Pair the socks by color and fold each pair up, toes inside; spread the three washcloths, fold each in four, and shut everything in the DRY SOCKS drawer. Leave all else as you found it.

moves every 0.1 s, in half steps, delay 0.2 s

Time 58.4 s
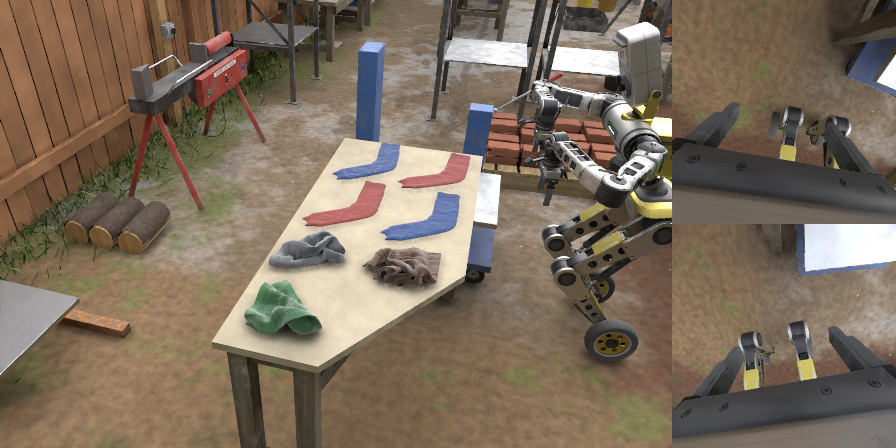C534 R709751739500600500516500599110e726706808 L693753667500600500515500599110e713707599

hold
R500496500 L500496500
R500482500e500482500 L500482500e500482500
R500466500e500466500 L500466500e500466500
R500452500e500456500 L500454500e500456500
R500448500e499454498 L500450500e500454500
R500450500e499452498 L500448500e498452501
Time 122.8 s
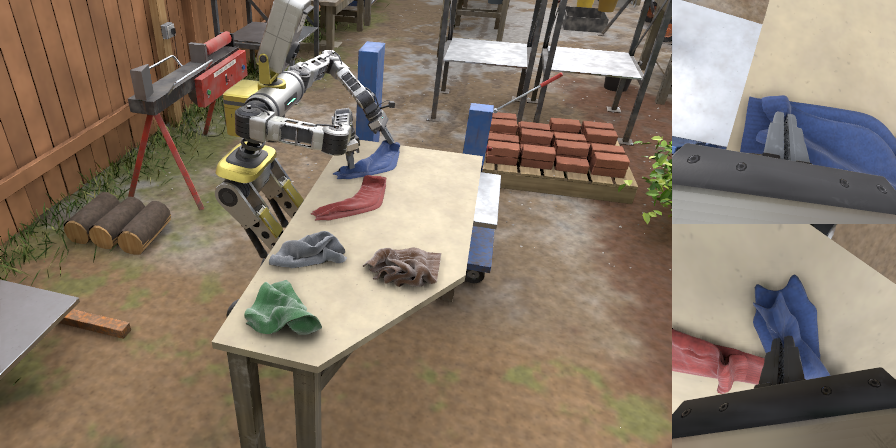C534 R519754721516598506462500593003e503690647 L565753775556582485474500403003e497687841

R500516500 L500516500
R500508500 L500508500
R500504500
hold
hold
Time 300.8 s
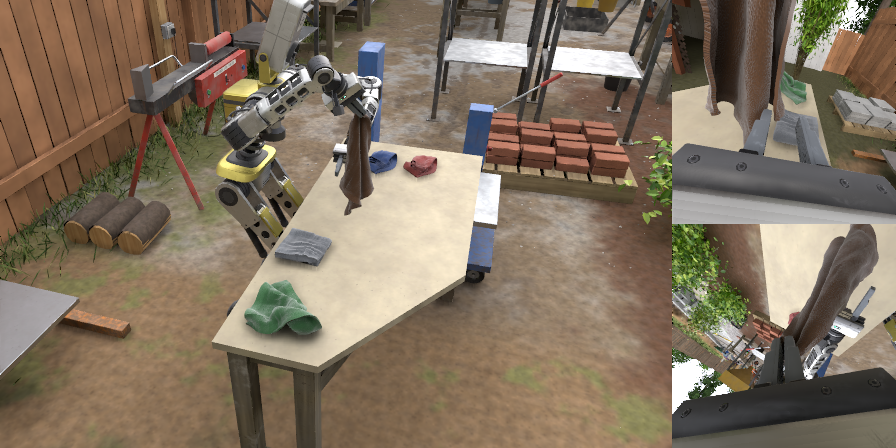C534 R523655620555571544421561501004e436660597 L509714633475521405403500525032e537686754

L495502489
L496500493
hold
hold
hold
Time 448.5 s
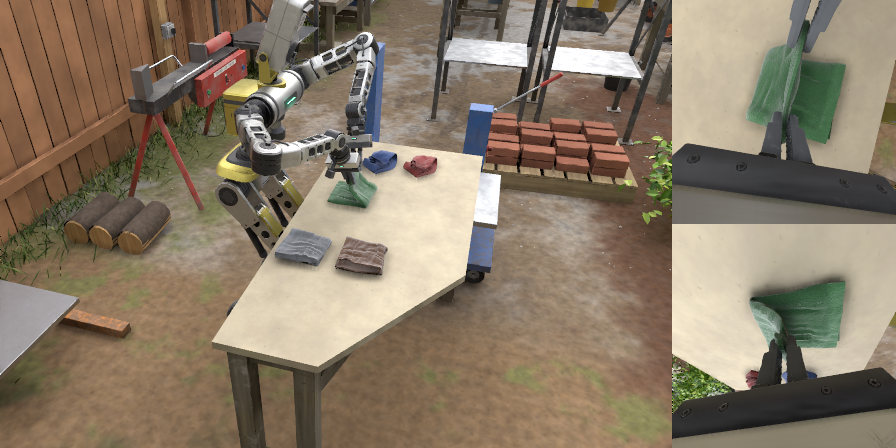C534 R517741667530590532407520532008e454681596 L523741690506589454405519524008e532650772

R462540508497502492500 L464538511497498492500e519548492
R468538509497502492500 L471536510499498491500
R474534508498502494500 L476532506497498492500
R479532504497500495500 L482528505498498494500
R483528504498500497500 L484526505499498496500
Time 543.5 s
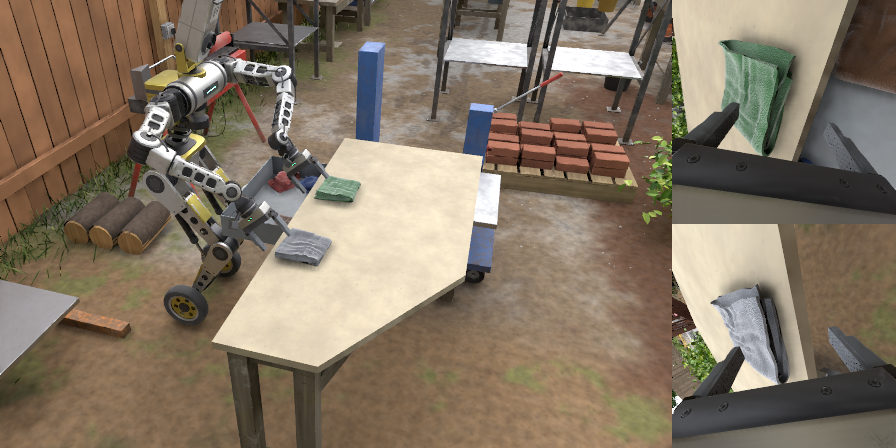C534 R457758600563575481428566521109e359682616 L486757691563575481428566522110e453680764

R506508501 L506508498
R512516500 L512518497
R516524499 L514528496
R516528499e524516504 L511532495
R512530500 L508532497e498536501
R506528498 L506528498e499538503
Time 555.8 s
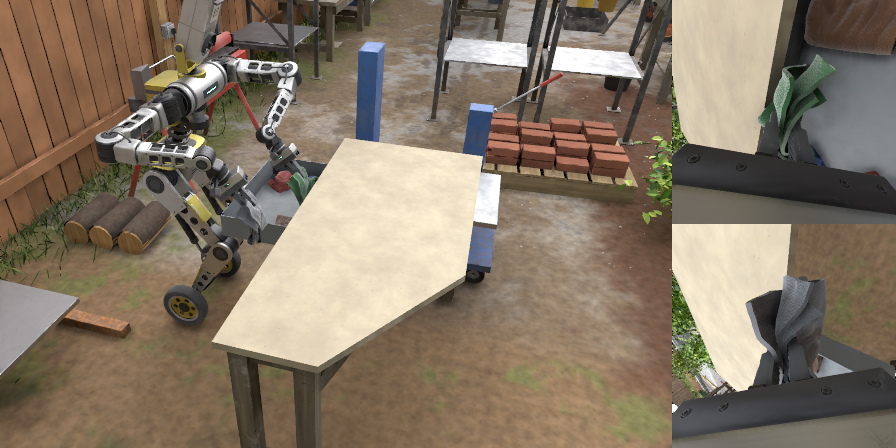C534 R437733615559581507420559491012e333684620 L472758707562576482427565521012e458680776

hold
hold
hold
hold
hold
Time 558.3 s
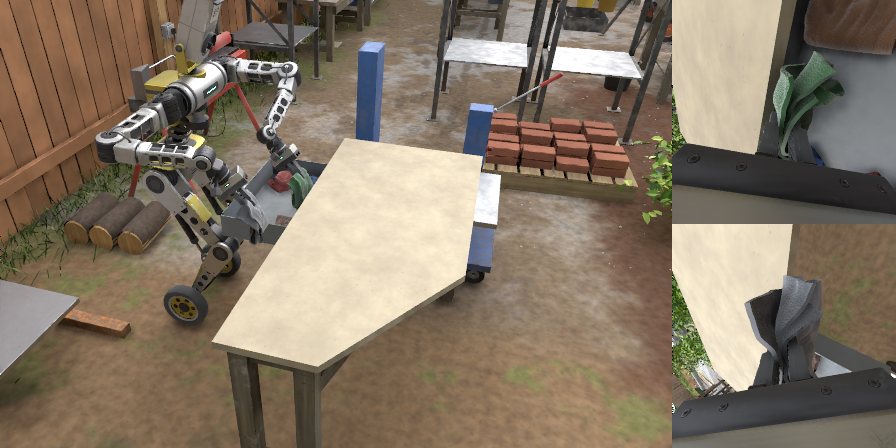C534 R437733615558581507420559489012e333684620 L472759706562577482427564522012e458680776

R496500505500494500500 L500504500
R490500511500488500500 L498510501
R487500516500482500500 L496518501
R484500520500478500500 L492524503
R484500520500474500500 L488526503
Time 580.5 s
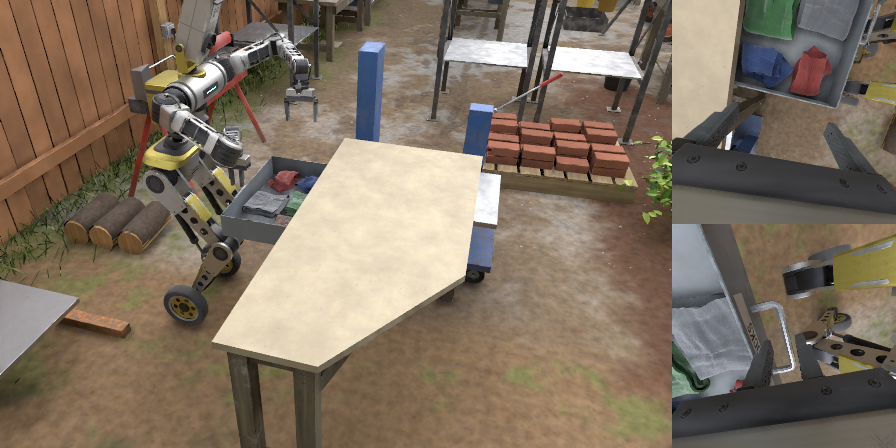C534 R406774718500600499404500528029e414702648 L469727771501598478404507527110e439670849

hold
hold
hold
R500510500
R500522500
R497532499
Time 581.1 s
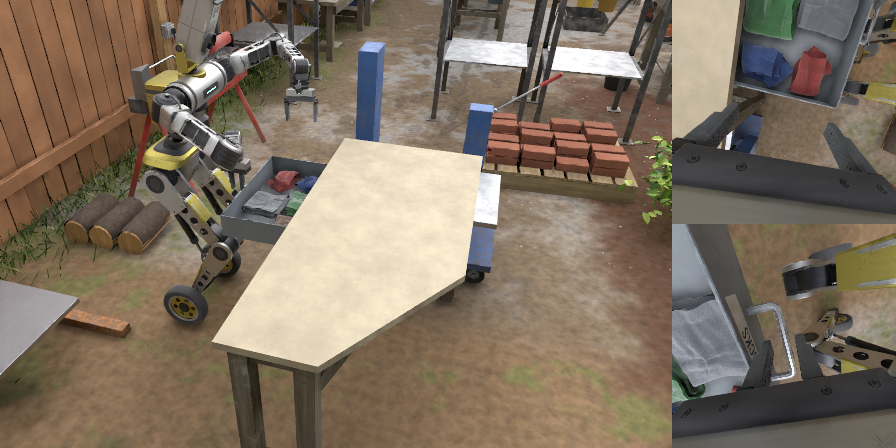C534 R406777718500600500404500528029e413704649 L469727771501598478404507527110e439670849

R497536499
R498534501
R500528500
R500520500
R500512500
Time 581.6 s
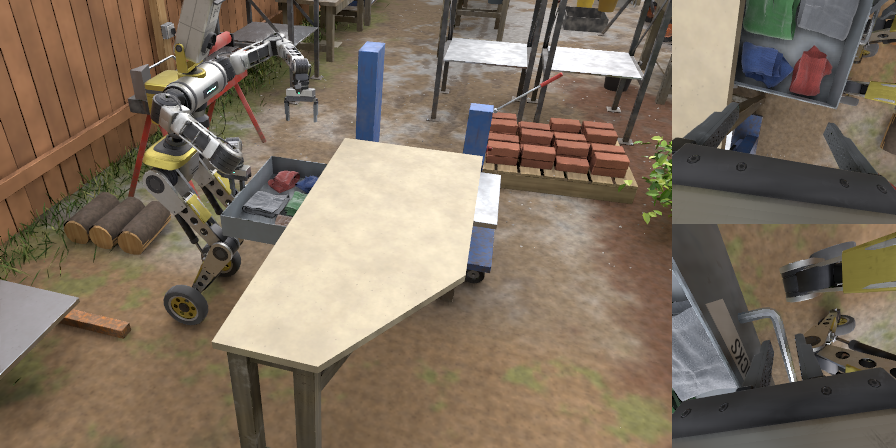C534 R406785718500600500404500528029e412709650 L469727771501598478404507527110e439670849

hold
hold
hold
R500500500500500500471
hold
hold
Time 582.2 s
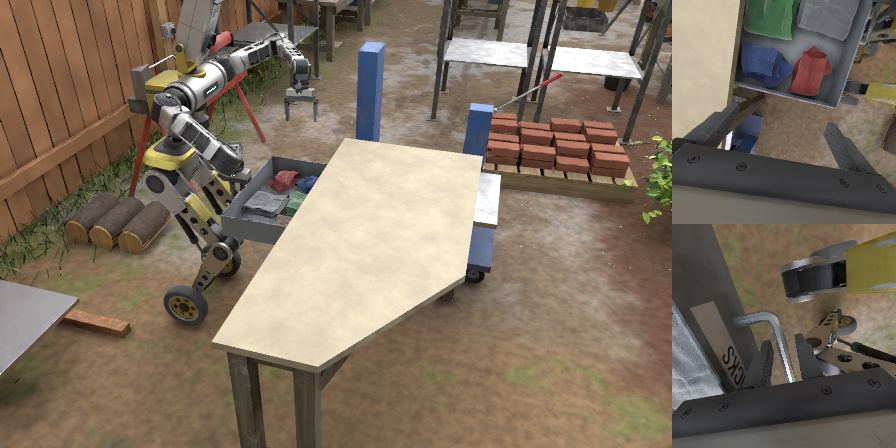C534 R406788718500600500404500528029e412711650 L469727771501598478404507527110e439670849

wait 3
R504500499
R511500498
R520500494499500496500
R532500491497500492500
R544500488497500488500
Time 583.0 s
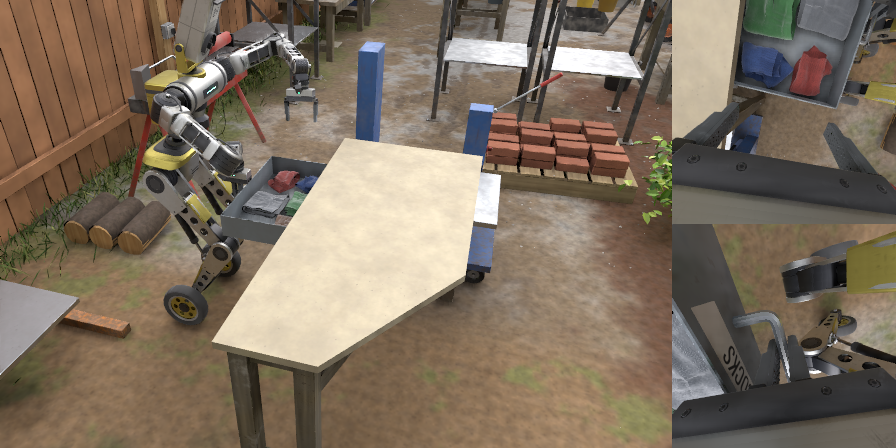C534 R406788718500600500404500528012e412710650 L469727771501598478404507527110e439670849

R552500485496500486500e507484500
R558500483496500483500e508480497
R562500481495500482500
R565500482495500482500
R568500479495500482500
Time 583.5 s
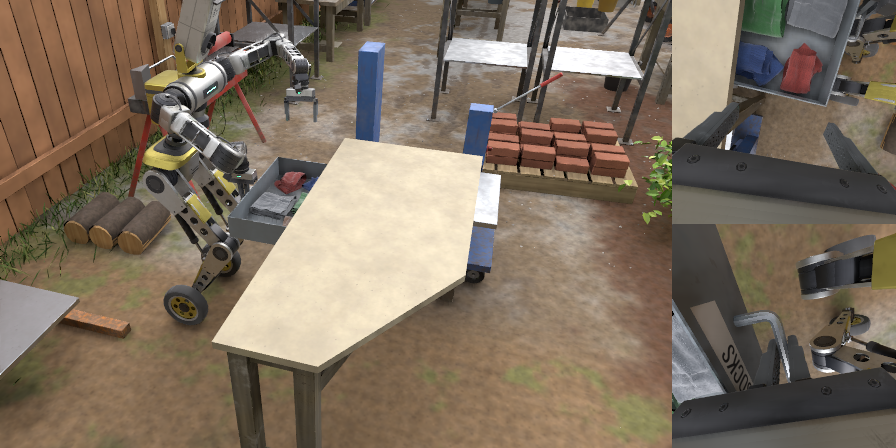C534 R414788716507600498404507528012e413707650 L469727771501598478404507527110e439670849

R568500479495500482500
R566500481495500482500
R566500481495500482500
R568500479494500480500
R568500479494500480500
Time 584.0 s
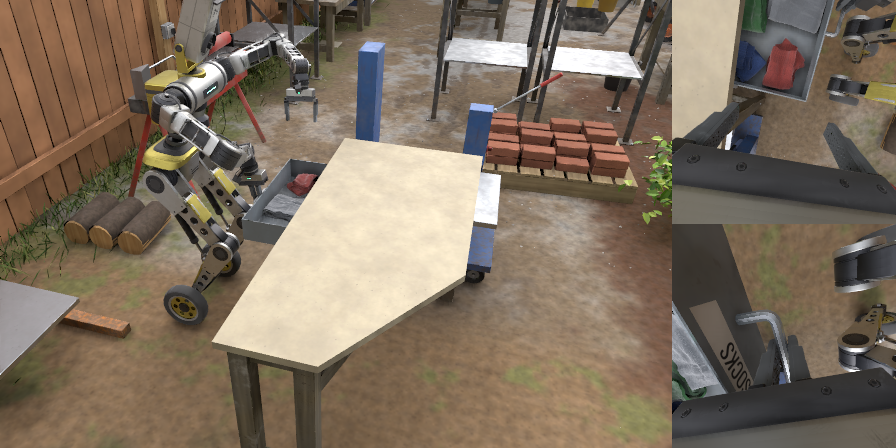C534 R428788711519598494406520528012e413705649 L469727771501598478404507527110e439670849

R566498481495500482500
R566498481495500482500
R566498481495500482500
R565498479493500483500e507492507
R565498479493500483500e508492509
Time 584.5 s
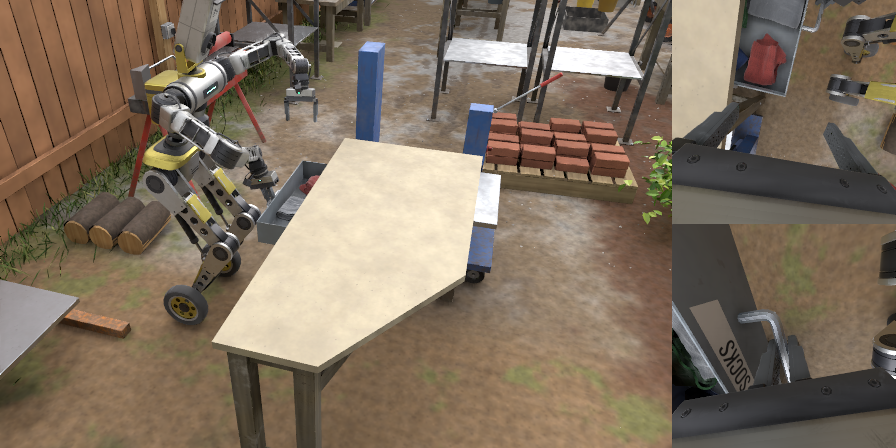C534 R443788707532594491410533527012e414704649 L469727771501598478404507527110e439670849

R563498480494500480500e507496507
R562498481495500482500
R560498482496500483500
R557496482495500484500
R554496484495500484500
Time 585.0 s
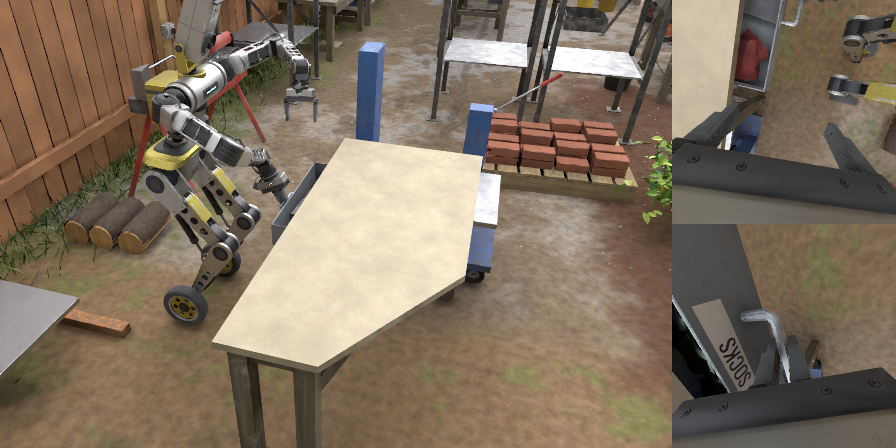C534 R457788703544589487415545525012e415702650 L469727771501598478404507527110e439670849

R550496484496500486500
R543496486497500488500
R540496488497500488500
R536496489
R532496491
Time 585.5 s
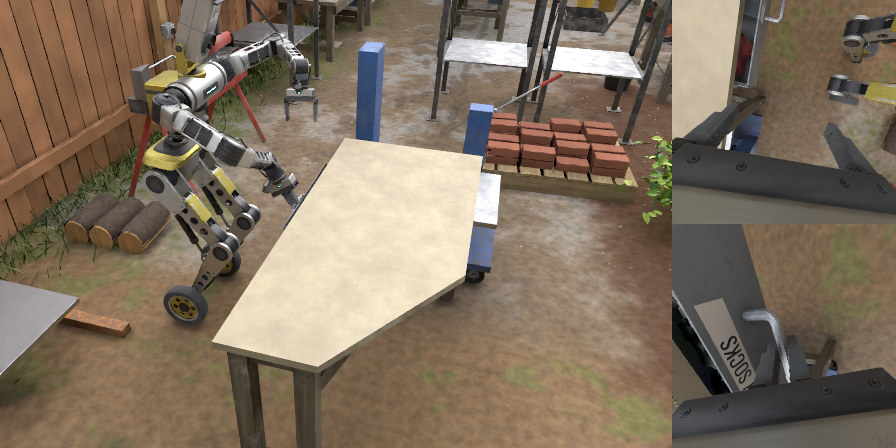C534 R468788700552584485419554524012e416703652 L469727771501598478404507527110e439670849

R529498490
R525498491
hold
hold
hold
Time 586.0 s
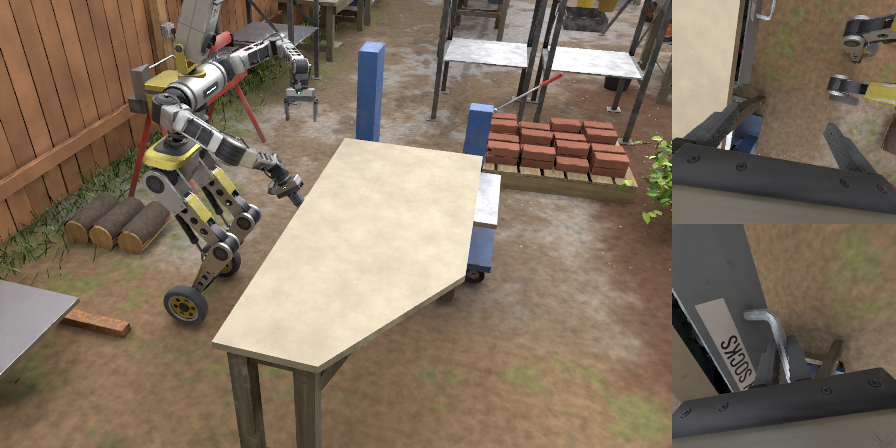C534 R473788698554583484421556523012e417703653 L469727771501598478404507527110e439670849

hold
R516498495
R520498494
R522498493
R522498493
R520498494
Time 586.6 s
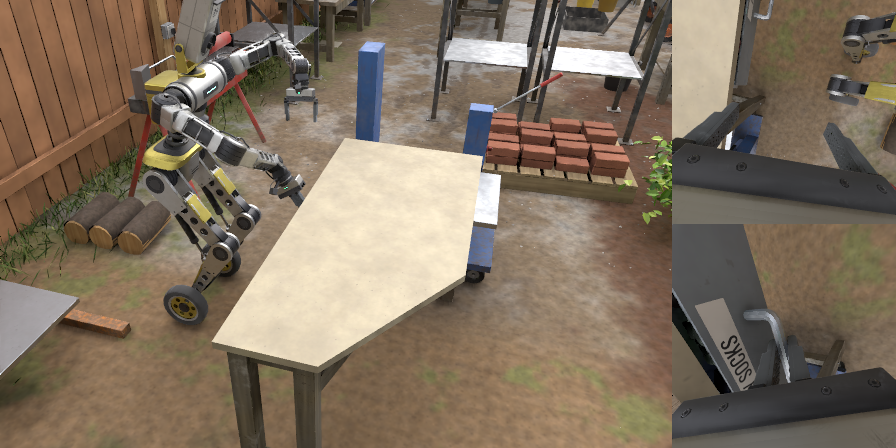C534 R475788698554583484421556523012e417703653 L469727771501598478404507527110e439670849

R519498492
R516498495
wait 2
R508498497
R502498499
R500498500
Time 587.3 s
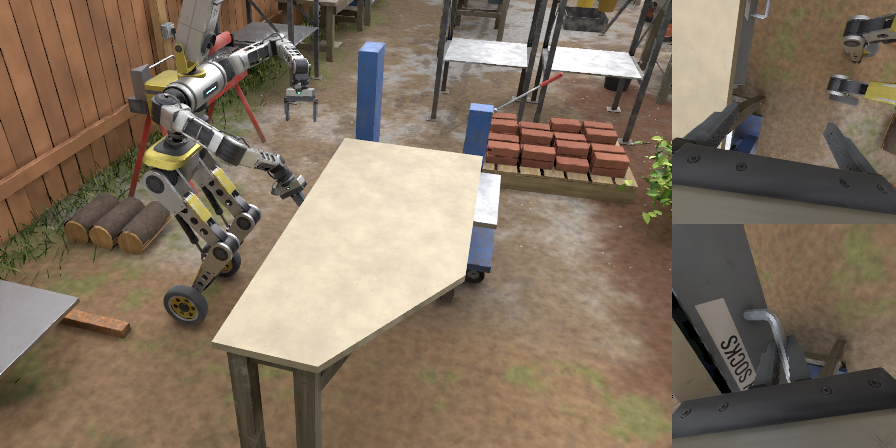C534 R476788697554583484421556523012e417703653 L469727771501598478404507527110e439670849

hold
hold
R500498500499500498518
hold
R498498501
hold
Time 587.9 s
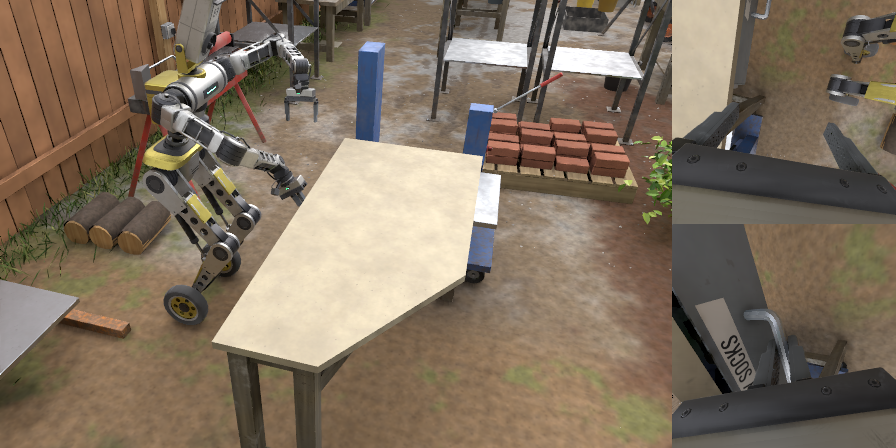C534 R476788697555582484421557523026e417703653 L469727771501598478404507527110e439670849

R497498499
R496494501
R489484502
R482474505
R474464508e500476488
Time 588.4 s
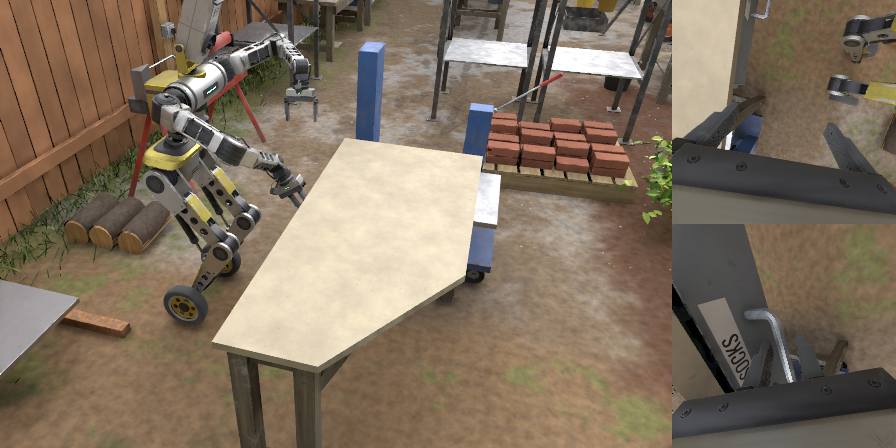C534 R475787698555582484421557523030e417703653 L469727771501598478404507527110e439670849

R469458511e500472488
R468458509
R471464507
R482476505
R492490503
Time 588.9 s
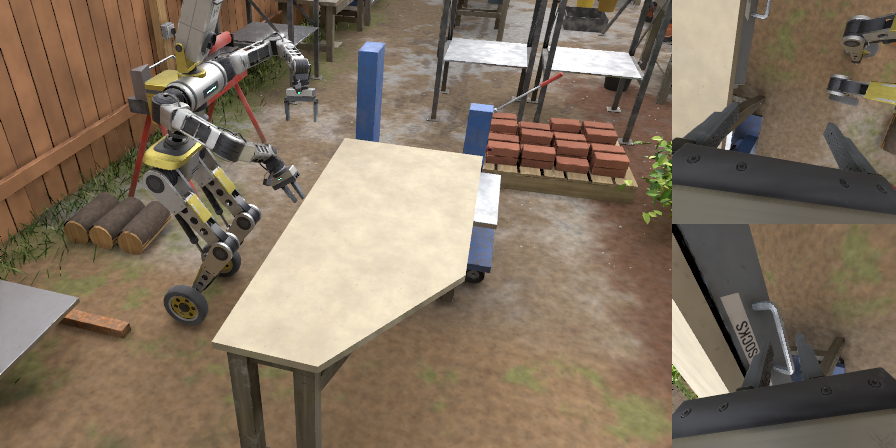C534 R468777700555582484422558523030e416697649 L469727771501598478404507527110e439670849

hold
hold
R486486497501500504540
R472470494502500506540
R454454487504500509540
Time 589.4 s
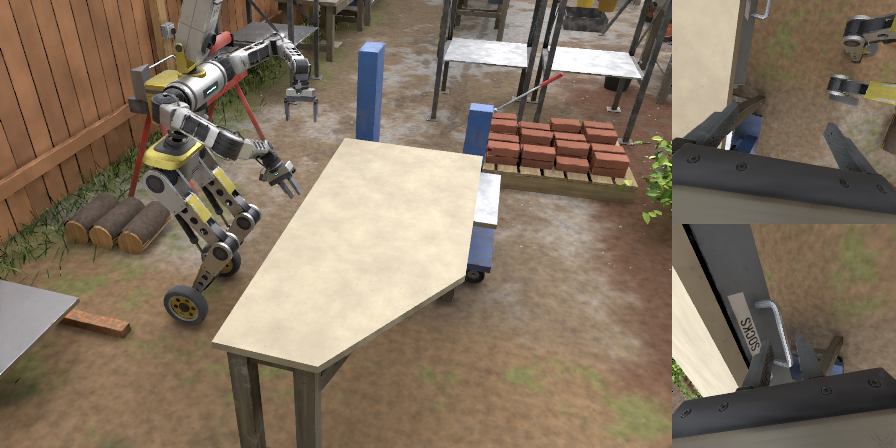C534 R466774700555582484421557523030e416696648 L469727771501598478404507527110e439670849

R440446482504500514540
R434446476505500516540
R431450471503500515500e462456456
R429454465503500515500e452458452 Le500502500
R430458462504500514500e442462452
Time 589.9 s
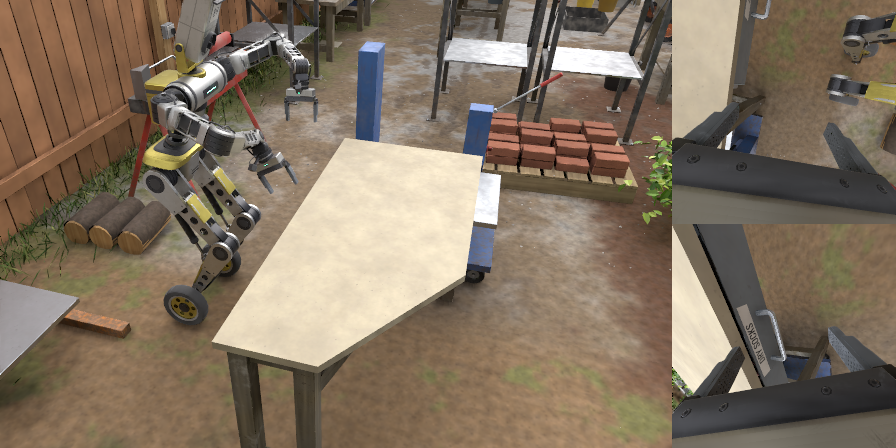C534 R453762696547587486416549525110e409687639 L469727771501598478404507527110e439670849

R441468465503500512500
R456480474502500511500
R477492486
hold
hold
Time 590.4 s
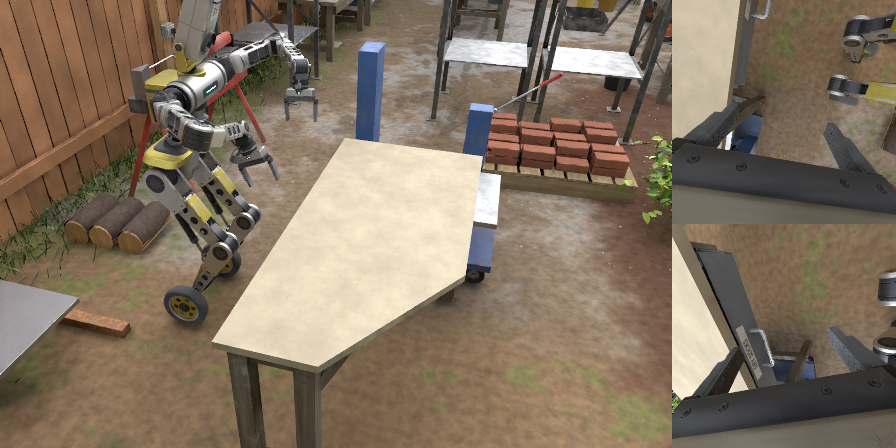C534 R437753688536592489411538526110e396679628 L469727771501598478404507527110e439670849

hold
hold
hold
hold
hold
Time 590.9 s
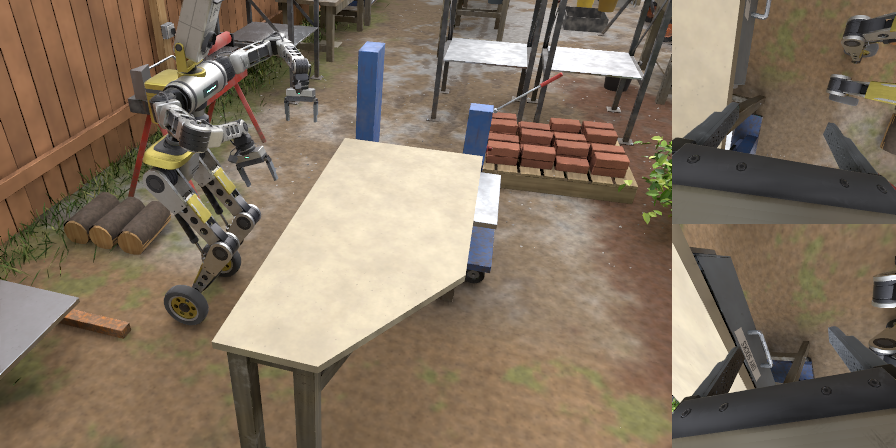C534 R436752687536593489411537526110e395679628 L469727771501598478404507527110e439670849

hold
hold
hold
hold
hold
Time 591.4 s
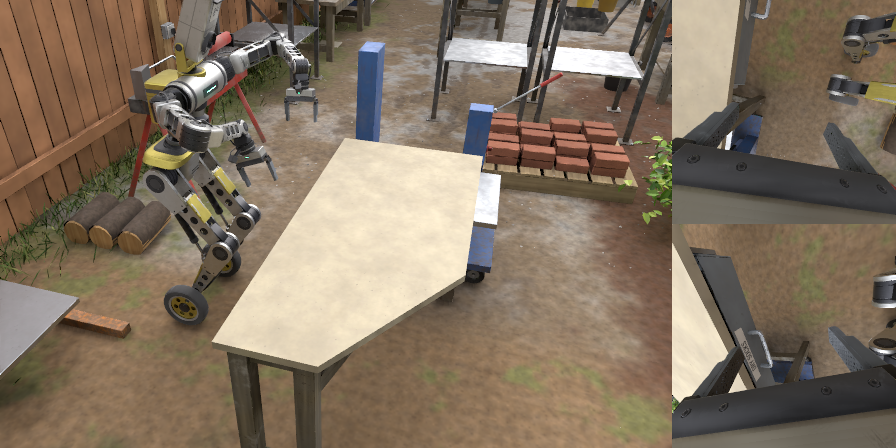C534 R436752687536593489411537526110e396679628 L469727771501598478404507527110e439670849

done
